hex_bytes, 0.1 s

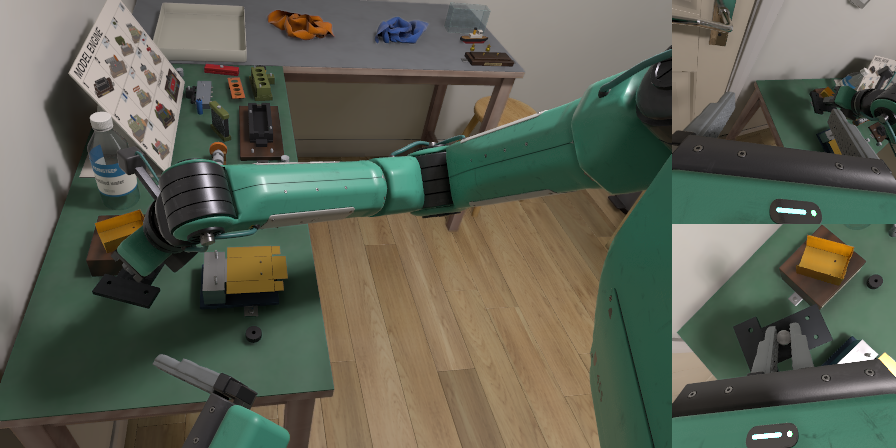R -222 535 463, -52 81 27, 46 0 89, 15. L -119 395 159, -77 40 50, 38 -35 86, 110. Base. Camera 1379, 7 69 72, 99 -10 0

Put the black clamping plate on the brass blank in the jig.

7D585D7D87357FC928FFF800800800800800800000800800800
